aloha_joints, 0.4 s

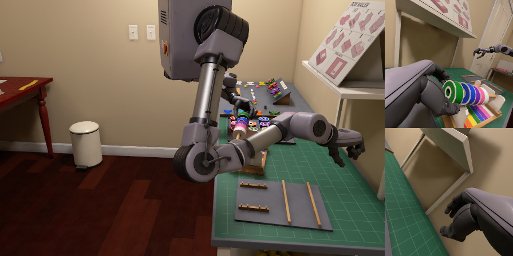R joints -27 27 134 13 -42 6, 410 -310 217, 42 0 -91, 88 25 41, 30, tips 15 24 124, 22 69 125, 5 69 126, -11 40 66, -27 38 59. L joints -12 47 90 123 -73 -42, 323 304 138, -32 -77 -55, -81 53 -26, 52, tips 15 -13 124, 23 -80 125, 5 -80 125, -12 -43 55, -28 -40 51. Torso joints 521. Base. Camera -234 -1056 670, 20 90 -38, 98 -22 0
[-0.206, 0.829, 1.574, 2.151, -1.281, -0.728, 0.54, 0.015, -0.013, 0.124, 0.023, -0.080, 0.125, 0.005, -0.080, 0.125, -0.012, -0.043, 0.055, -0.028, -0.040, 0.051, -0.473, 0.477, 2.341, 0.226, -0.739, 0.109, 0.31, 0.015, 0.024, 0.124, 0.022, 0.069, 0.125, 0.005, 0.069, 0.126, -0.011, 0.040, 0.066, -0.027, 0.038, 0.059, 0.521, 0.000, 0.000, 0.000]

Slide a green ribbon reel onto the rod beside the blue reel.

[-0.266, 0.816, 1.667, 2.118, -1.215, -0.705, 0.39, 0.016, -0.028, 0.122, 0.023, -0.072, 0.124, 0.005, -0.073, 0.124, -0.012, -0.042, 0.056, -0.028, -0.040, 0.051, -0.474, 0.477, 2.341, 0.226, -0.739, 0.109, 0.31, 0.015, 0.024, 0.125, 0.023, 0.069, 0.125, 0.005, 0.069, 0.126, -0.012, 0.040, 0.065, -0.027, 0.038, 0.059, 0.521, 0.000, 0.000, 0.000]
